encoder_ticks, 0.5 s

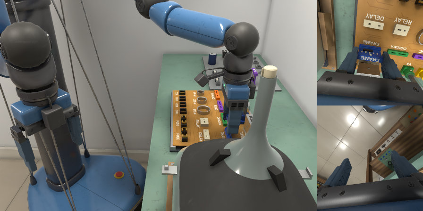R joints 17 -9 121 0 -113 -9, 358 -301 862, 0 0 -100, 14 99 0, 94. L joints -17 34 55 0 -89 47, 608 56 816, 1 0 -100, -50 87 0, 54. Torso joints 698. Base. Camera 782 -547 1221, -48 72 -51, 84 55 -2
2245,1951,3426,2051,766,1946,94,1855,2435,2675,2045,1038,2582,54,698,0,0,2048

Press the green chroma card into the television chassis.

2245,1950,3426,2051,767,1946,94,1856,2432,2712,2046,1002,2580,62,698,0,0,2048
